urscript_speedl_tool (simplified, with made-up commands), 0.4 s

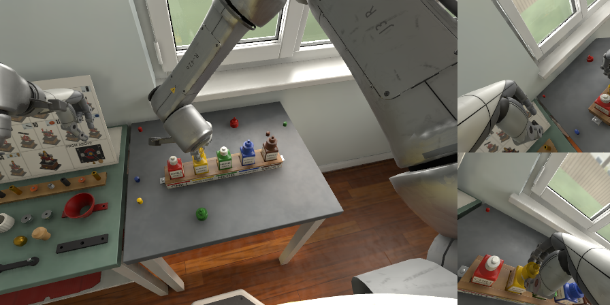R -91 535 432, 0 100 0, 4 0 100, 26, tips 15 29 134, 26 73 135, 7 71 135, -12 47 60. L -356 406 398, 0 100 0, 2 0 -100, 13, tips 15 -30 134, 16 -71 135, 7 -47 80, -11 -44 71. Base. Head -13 51. Camera 656, 0 78 63, 100 0 0

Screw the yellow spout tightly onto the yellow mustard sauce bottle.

right: speedl(in_tool([0.003, -0.001, 0.015, 0.00, 0.01, 1.29]), a=5)
right: rq_move(226)
right: set_thumb([0.000, 0.000, 0.002])
right: set_index([0.000, 0.000, 0.000])
right: set_middle([0.000, 0.000, 0.000])
right: set_ring([0.000, 0.000, 0.000])
left: speedl(in_tool([0.001, 0.001, -0.001, 0.00, 0.00, 0.00]), a=5)
left: rq_move(224)
left: set_thumb([0.000, 0.000, 0.000])
left: set_index([0.000, 0.000, 0.000])
left: set_middle([0.000, 0.000, 0.000])
left: set_ring([0.000, 0.000, 0.000])
set_base([0.000, 0.000, 0.000])
set_head([0.00, 0.00])
